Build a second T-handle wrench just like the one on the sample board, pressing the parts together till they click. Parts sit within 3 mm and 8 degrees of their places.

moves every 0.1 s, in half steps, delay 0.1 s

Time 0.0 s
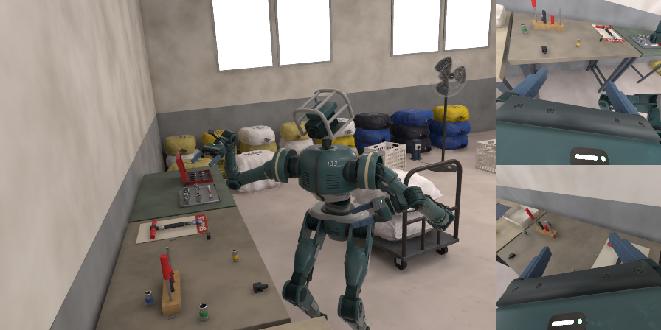C515 R433604660439539431424495565110e466650730 L579641551410537522523498597110e674661583

hold
R500496500 L500496500
R500484500e500484500 L500484500e500484500
R500470500e500470500 L500470500e500468500
R500456500e500456500 L500456500e500456500
R500448500e498448502 L500448500e500452496
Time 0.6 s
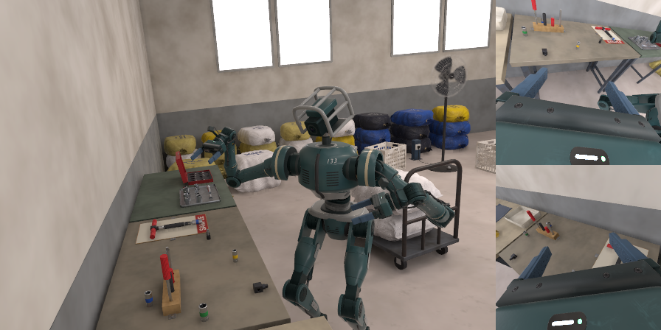C515 R433599660439539431424495565110e466647730 L579636551410537522523499597110e674658583

R500446500e496446502 L500446500e500452496
R500458500e500458500 L500458500e500458500
R500460500e500460500 L500460500e500458502
R500456500e500456500 L500456500e500458500
R500456500e500458500 L500456500e500458500
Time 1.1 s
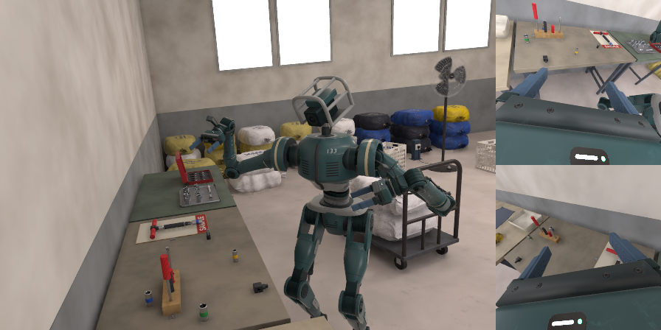C515 R433587659439539431424495565110e466634730 L579624551410537522523498597110e674646583

R500458500e500458500 L500458500e500458500
R500460500e500460500 L500460500e500458500
R500460500e500460500 L500460500e500460500
R500468500e504470498 L500468500e500464504
R500482500e506484498 L500482500e500476506
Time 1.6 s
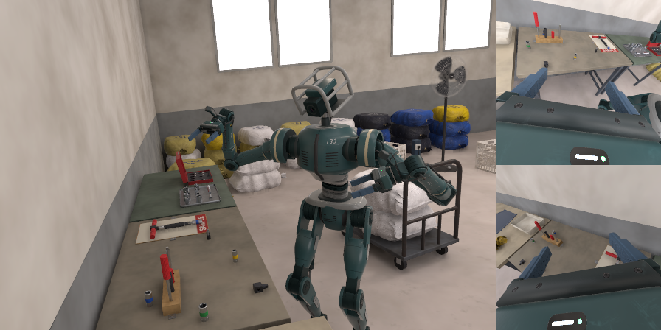C515 R433576660439539431424495565110e465623730 L579613551410537522523498597110e674634582

hold
hold
hold
hold
hold
B502499497
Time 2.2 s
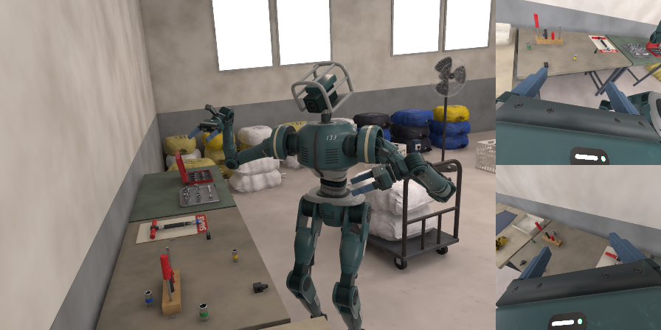C515 R433574660439539431424495565110e466621730 L579612551410537522523498597110e674631583

B506497489
B512495477
B519492465
B525488454
B531485445
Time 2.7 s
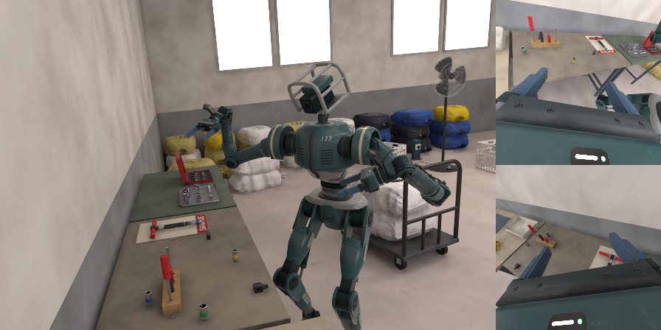C515 R427574668434539436429495570110e466621734 L565612548412537529531499595110e664631575

B535483436
B538481430
B540480424
B542479421
B543478419
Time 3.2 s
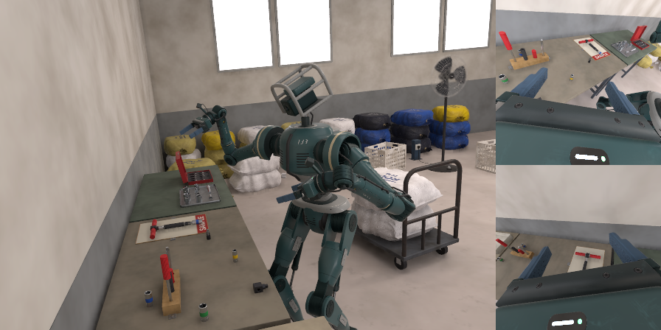C515 R411574697420539454449495586110e465621751 L515612547422537550553498584110e621631550

B543478419
B542478421
B540479424
B538481430
B534483436
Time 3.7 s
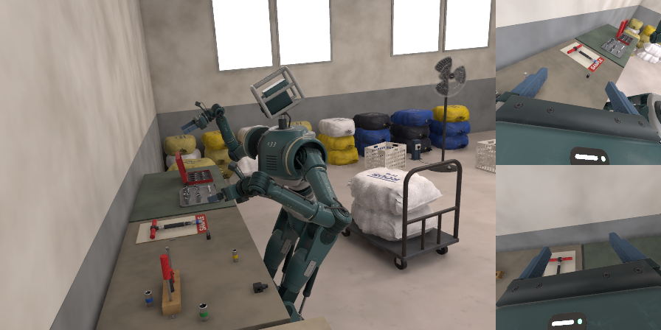C515 R402574735410539479475495597110e470621771 L460612562440537570575498566110e561631534

B529486445
B524489455
B519492466
B513494477
B506497488
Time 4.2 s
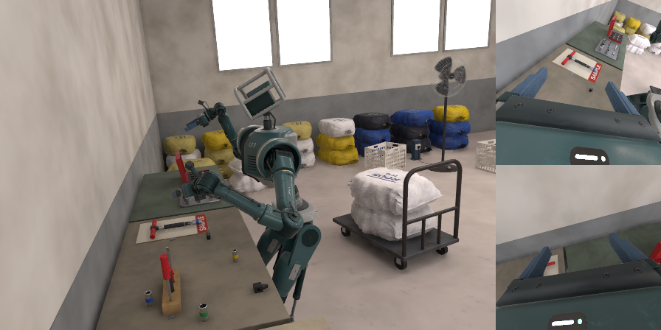C515 R402575758408539494492495600110e476621783 L429612578452537580585498552110e521631533

hold
hold
hold
hold
hold
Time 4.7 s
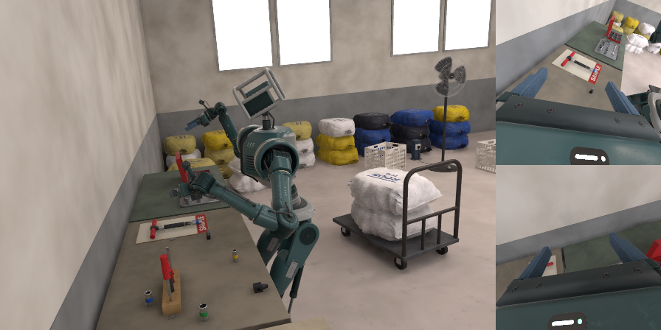C515 R403574760408539496493495600110e477621785 L428612579453537580586498551110e517631533

hold
L500510490490502502460
L498522476478506506460
L498538456458514512460
L496552440442522516460
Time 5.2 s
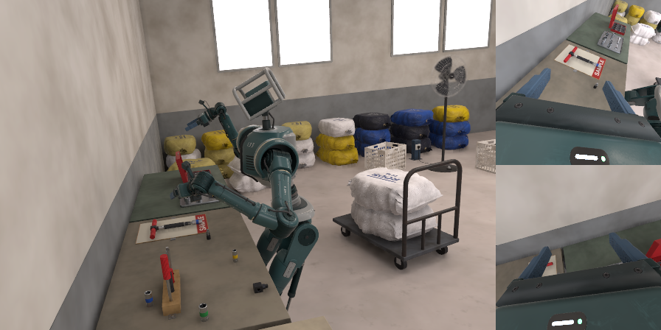C515 R403574760408539496493495600110e477621785 L427615576454544577588507548095e516630533

L494558430432530518460
L493560426428536518460
L491560424428540516468
L491560424428544516500
L491560424428544516500
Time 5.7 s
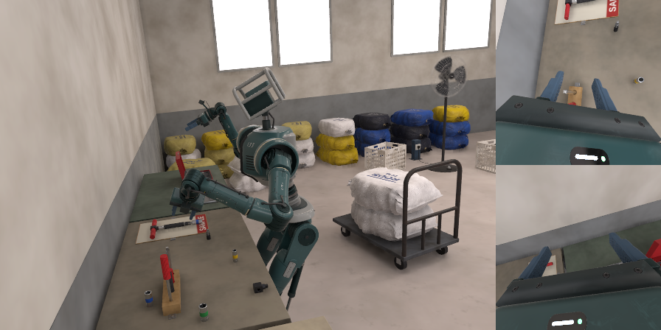C515 R403574760408539496493495600110e477621785 L426630557465578551592539504050e512622529

L489558424428544514500
L487556424428544512500
L487556424428544510500
L485558426426544507500
L484558432428540500500
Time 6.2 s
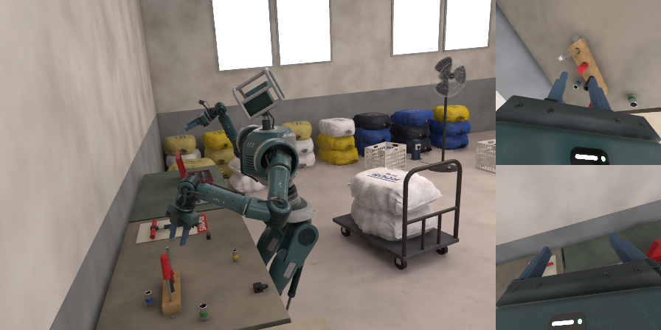C515 R403574760408539496493495600110e477621785 L423645537467594507576531443040e511619528

L482554446440532498500
L482550460454524498500
L486538476472512498500
L492524488488504500500
L496510496
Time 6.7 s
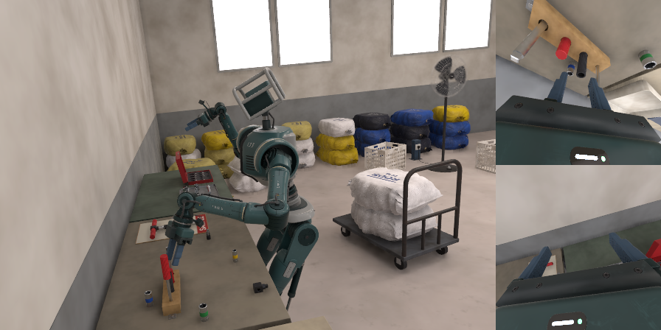C515 R403574760408539496493495600110e477621785 L419658526466591475561501420040e511621529

hold
L500500500500500500500
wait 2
L498506498
L496516494500500498500
L494530490502500498500
L490538486502500498500
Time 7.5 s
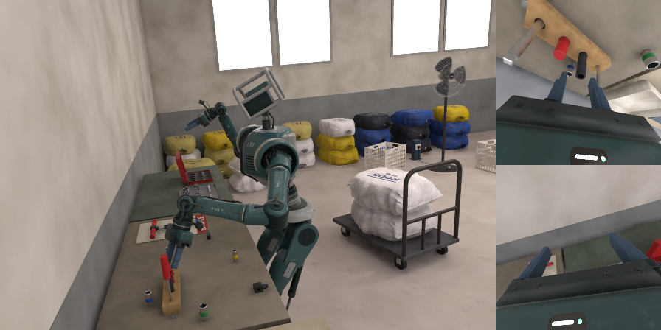C515 R403574760408539496493495600110e477621785 L418660525467591475560500420040e510622530

L490544484502500498500
L488542486
L490536488500500498500
L492528492
L492516496
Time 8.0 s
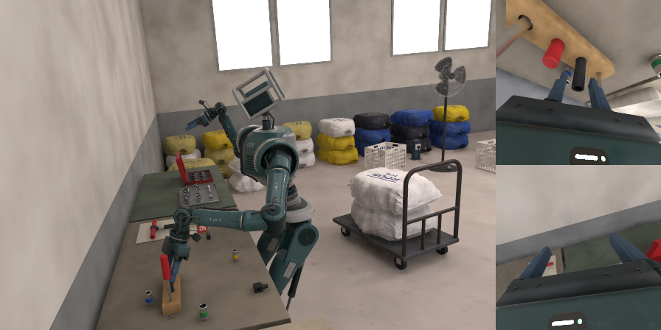C515 R403574760408539496493495600110e477621785 L416671521468592476560500420040e508626531

L496508496
L498504498
hold
hold
L500500500500500500460
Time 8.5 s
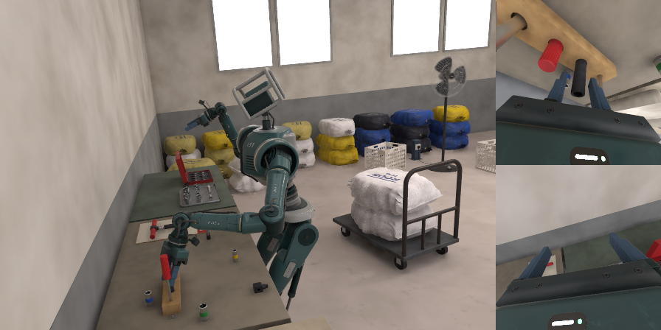C515 R403574760408539496493495600110e477621785 L415673521469592476560500420040e507627532

hold
hold
hold
hold
hold
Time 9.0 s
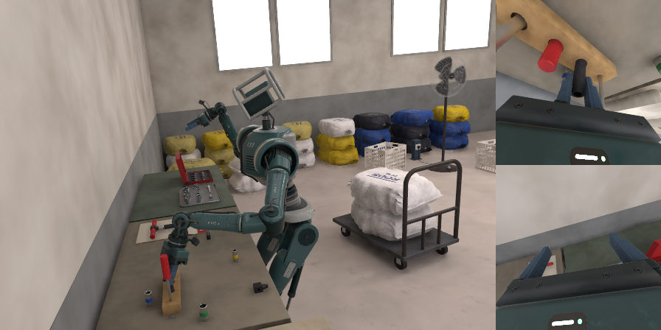C515 R403574760408539496493495600110e477621785 L415673521469592476560500420021e507627532

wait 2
L500488500
L500474500
L500452500
L500436502
L500420512500504502500
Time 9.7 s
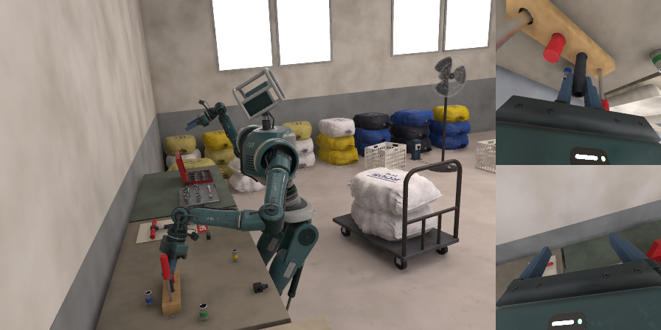C515 R403574760408539496493495600110e477621785 L415666521468592476560500420021e507625532

L500410524498508502500
L496404540498514504500
L490404554496518506500
L484408566496518504500
L480418572498518502500
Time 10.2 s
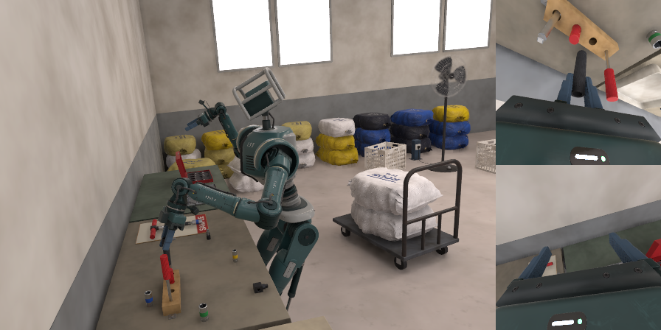C515 R403574760408539496493495600110e477621785 L413642530463590477551500414021e504620530

L481440576500514500500
L483464574502510498500
L486492558502506498500
L492514536502504498500
L496522518
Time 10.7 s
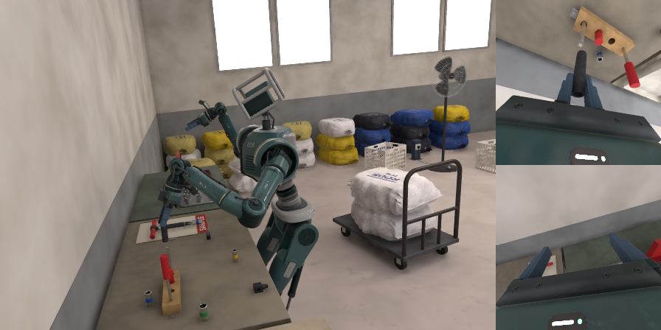C515 R403574760408539496493495600110e477621785 L409631548461590482543500410021e491619534

L498516506
L500508500
hold
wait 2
L500502500
L498504498500500498500
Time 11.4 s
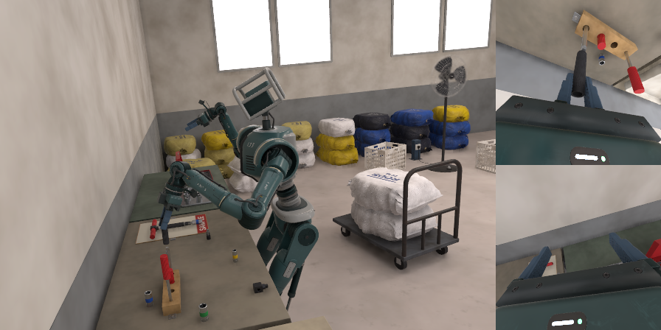C515 R403574760408539496493495600110e477621785 L409634549461590482542500409021e491621534

L498508498
L498512498502500498500
L500516498
L500516498
L500516498
